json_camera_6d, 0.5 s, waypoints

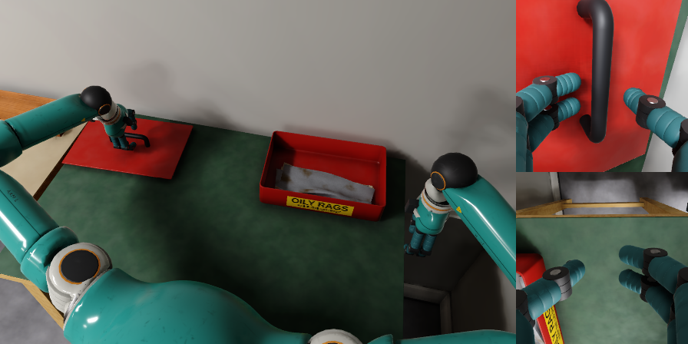R 332 140 916, 1 58 81, -20 80 -57, 28, tips 0 -23 145, 12 22 146, -12 22 147. L -369 -108 1253, 7 26 96, 17 -95 25, 36, tips 0 27 146, 12 -25 147, -12 -26 147. Base. Camera 924, 1 -66 -75
{"right": {"position": [0.332, 0.140, 0.916], "rotation": [0.979, 0.160, -0.126, -0.203, 0.796, -0.570], "gripper": 0.028, "thumb": [0.000, -0.023, 0.145], "index": [0.012, 0.022, 0.146], "middle": [-0.012, 0.022, 0.147]}, "left": {"position": [-0.369, -0.108, 1.253], "rotation": [-0.982, -0.146, 0.116, 0.171, -0.954, 0.248], "gripper": 0.036, "thumb": [0.000, 0.027, 0.146], "index": [0.012, -0.025, 0.147], "middle": [-0.012, -0.026, 0.147]}, "base": [0.000, 0.000, 0.000]}

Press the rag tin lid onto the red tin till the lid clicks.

{"right": {"position": [0.332, 0.140, 0.916], "rotation": [0.979, 0.160, -0.126, -0.203, 0.796, -0.570], "gripper": 0.028, "thumb": [0.000, -0.023, 0.145], "index": [0.012, 0.022, 0.146], "middle": [-0.012, 0.022, 0.147]}, "left": {"position": [-0.377, -0.106, 1.267], "rotation": [-0.982, -0.147, 0.115, 0.171, -0.953, 0.248], "gripper": 0.036, "thumb": [0.000, 0.027, 0.146], "index": [0.012, -0.025, 0.147], "middle": [-0.012, -0.026, 0.147]}, "base": [0.000, 0.000, 0.000]}
